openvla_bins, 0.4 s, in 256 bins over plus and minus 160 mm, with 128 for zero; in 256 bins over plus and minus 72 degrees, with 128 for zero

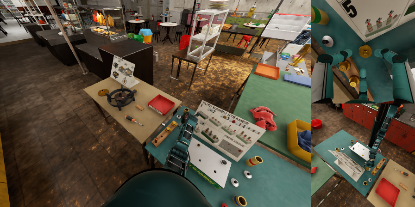R 252 189 890, 6 60 80, -15 80 -59, 64, tips 0 -40 153, 35 20 152, -35 20 153. Base. Camera 854, 0 -69 -72

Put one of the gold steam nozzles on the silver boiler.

128 131 131 128 128 128 111 128 128 128 128 128 128 128 128 128 128 128 128
